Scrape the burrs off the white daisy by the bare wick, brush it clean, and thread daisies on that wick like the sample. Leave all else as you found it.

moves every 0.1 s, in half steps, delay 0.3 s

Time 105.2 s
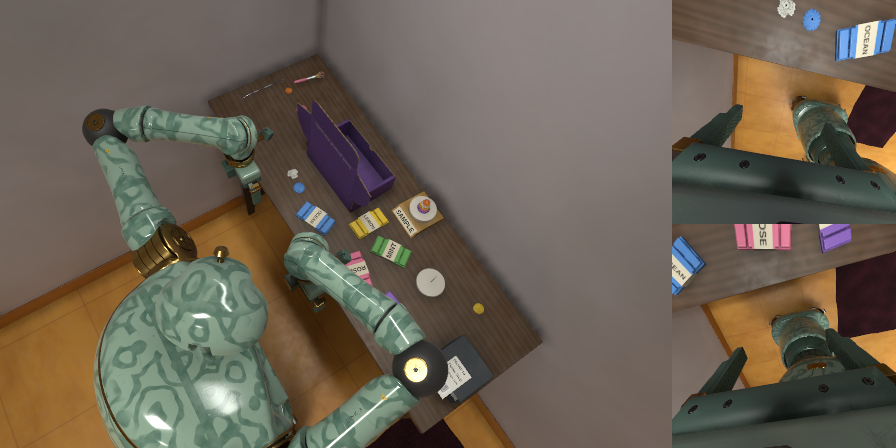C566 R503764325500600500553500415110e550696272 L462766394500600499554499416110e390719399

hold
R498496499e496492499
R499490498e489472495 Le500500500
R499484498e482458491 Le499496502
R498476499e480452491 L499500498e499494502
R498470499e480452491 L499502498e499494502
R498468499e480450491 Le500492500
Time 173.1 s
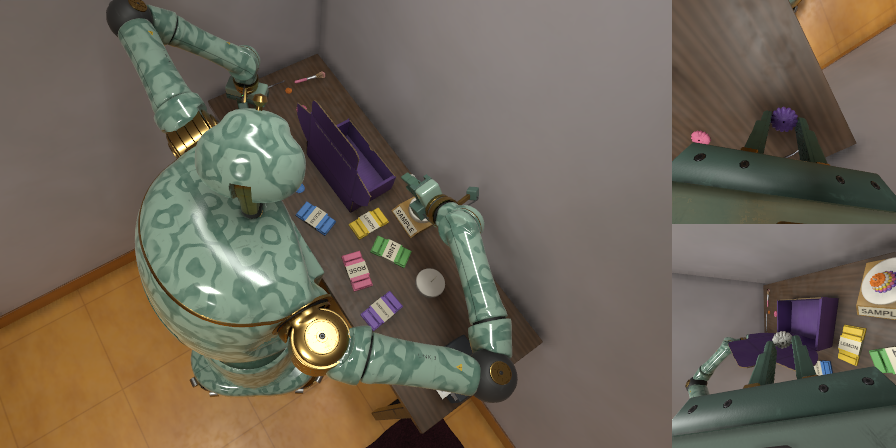C566 R562740384467556576553578466023e585709271 L460787466500600500403500522035e403690451

R497522456480488480500 L557408496
R497522458482488483500 L549416486
R498520460482490483500 L541424480e531604523
R498518460482490483500 L538426475498496499500e550610523
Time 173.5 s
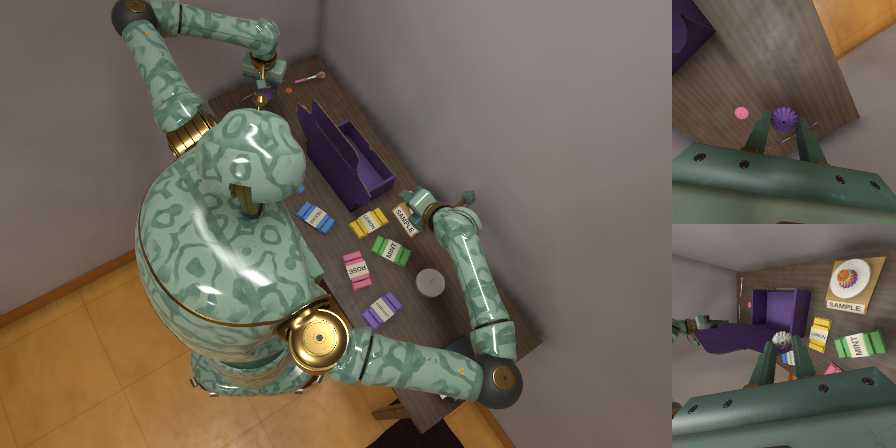C566 R561745375472571564567562460023e585703268 L473768469500600500403500523035e405693453

R499518458481488485500 L542424468500492500500
R500520454479488484500 L539426461502486501500
R498524452479488484500 L533436459500476500500
R497520456481488485500 L529446460500474500500e540468515
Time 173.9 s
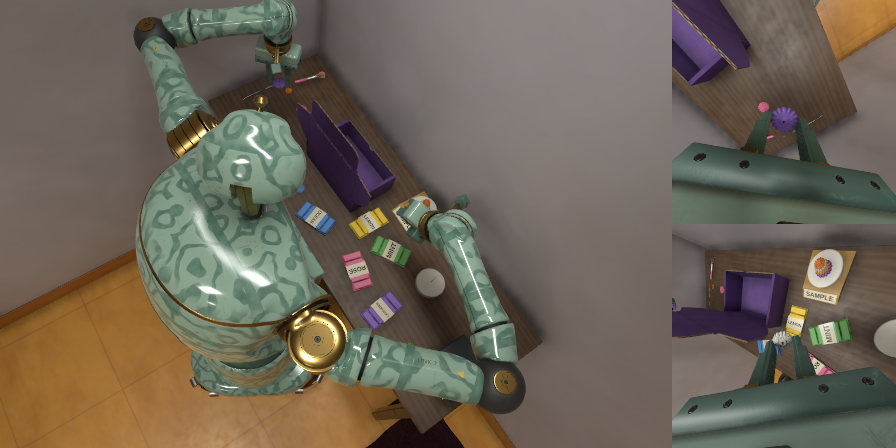C566 R561750364478584550579545459023e584699266 L484747465500600499402501521035e416713459

R498516462483488487500 L527452460e538460512
R498512468484490490500 L528452458498496499500e535452509
R500512469486490490500 L533452455e531438506
R499516465484488490500e500494500 L540448449e537426501
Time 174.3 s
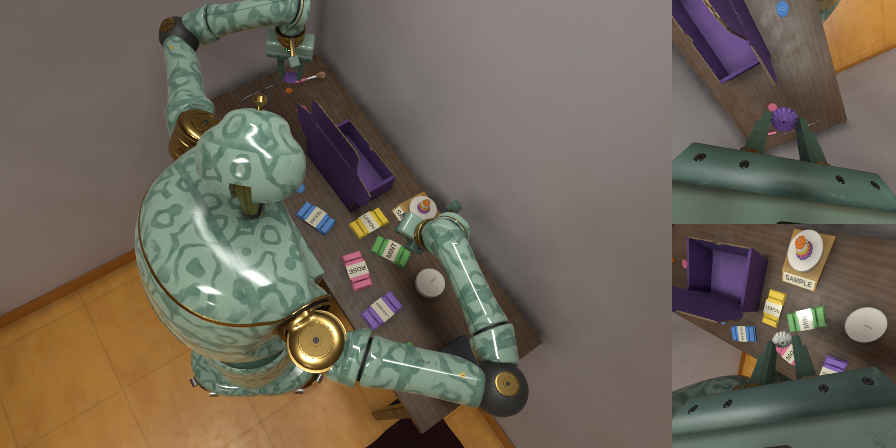C566 R561754355484592537587531461023e584697265 L490735457500600500400500507035e424710462

R498516460481488487500e500486506 L548446442e548420498
R499516458479488486500e499482510 L563450442e564428494
R499518456478486488500 L576458446e579442492
R498516460478486490500 L587478459e587464490
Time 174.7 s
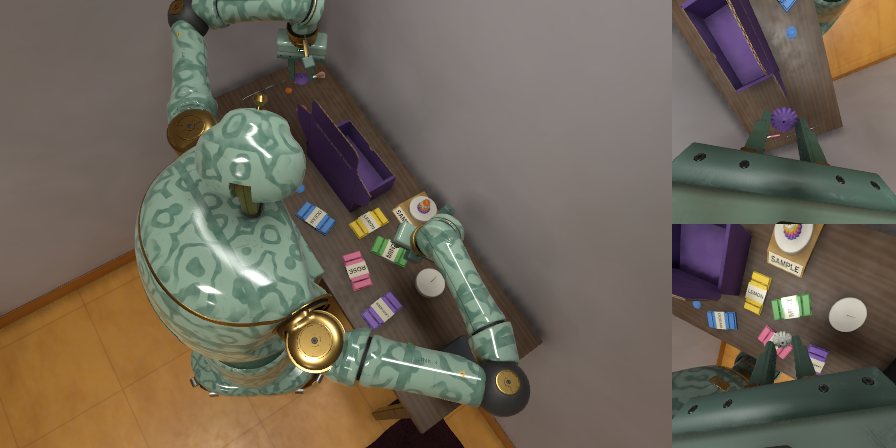C566 R560757348489596525592520465023e584696265 L497725447499600500400499505035e432697463

R498512467480488491500 L590498474
R500508475486492492500 L569516489
R499506481491494496500 L542526499
R497502489494496498500 L518520501
